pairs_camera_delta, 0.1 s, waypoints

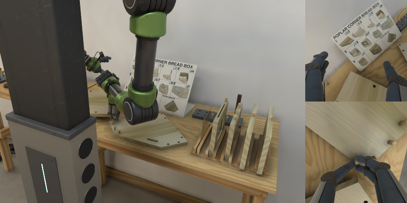R -188 80 1315, -2 91 42, -41 38 -83, 0, tips 0 -10 146, 12 10 147, -12 5 145. L -221 -173 1373, 66 11 74, 37 81 -45, 126, tips 0 75 145, 12 -74 147, -12 -74 147. Base. Camera 654, 2 -91 -42

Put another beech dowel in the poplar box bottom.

R: position x=+0 y=+1 z=+0 grip=+6 thumb thumb_x=+0 thumb_y=-3 thumb_z=+0 index index_x=+0 index_y=+4 index_z=+0 middle middle_x=+0 middle_y=+4 middle_z=+0 | L: position x=+0 y=+0 z=+0 | base forward=+0 left=+0 turn_left=+0.0
